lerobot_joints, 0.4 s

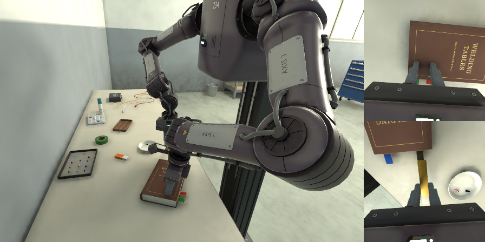R joints 58 39 -113 117 -60 -41 100, 226 -124 71, 0 0 -100, 89 -46 0, 17. L joints 30 49 -86 114 -42 -53 97, 274 121 48, 16 -8 -98, -46 -89 0, 25. Torso joints 893. Base. Camera 389 594 541, -26 -86 -43, -96 27 5
{"right_j1.pos": 57.9, "right_j2.pos": 38.5, "right_j3.pos": -113.1, "right_j4.pos": 117.4, "right_j5.pos": -60.3, "right_j6.pos": -41.4, "right_j7.pos": 100.4, "right_grip.pos": 15, "left_j1.pos": 29.9, "left_j2.pos": 49.3, "left_j3.pos": -85.6, "left_j4.pos": 113.7, "left_j5.pos": -41.7, "left_j6.pos": -52.5, "left_j7.pos": 97.1, "left_grip.pos": 23, "t1.pos": 893.3, "forward.pos": 0.0, "left.pos": 0.0, "turn_left.pos": 0.0}

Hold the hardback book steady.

{"right_j1.pos": 52.8, "right_j2.pos": 33.0, "right_j3.pos": -116.0, "right_j4.pos": 113.8, "right_j5.pos": -56.2, "right_j6.pos": -46.4, "right_j7.pos": 101.4, "right_grip.pos": 0, "left_j1.pos": 29.4, "left_j2.pos": 48.7, "left_j3.pos": -86.7, "left_j4.pos": 111.7, "left_j5.pos": -39.5, "left_j6.pos": -51.6, "left_j7.pos": 95.4, "left_grip.pos": 23, "t1.pos": 892.5, "forward.pos": 0.1, "left.pos": 0.0, "turn_left.pos": 0.0}
